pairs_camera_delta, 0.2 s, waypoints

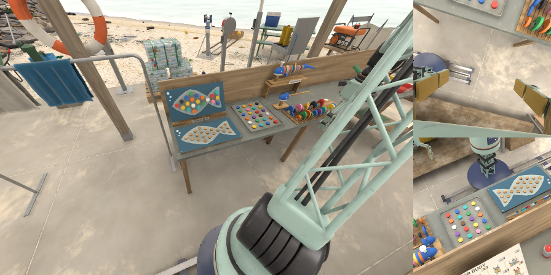R 687 -79 787, 0 68 73, 89 -34 31, 176. Base. Camera 772, 0 -68 -73

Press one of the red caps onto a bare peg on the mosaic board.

position x=+0 y=+0 z=+0 rotation rx=+0.0 ry=-0.1 rz=+0.0 grip=+1 | base forward=-4 left=-29 turn_left=+6.0
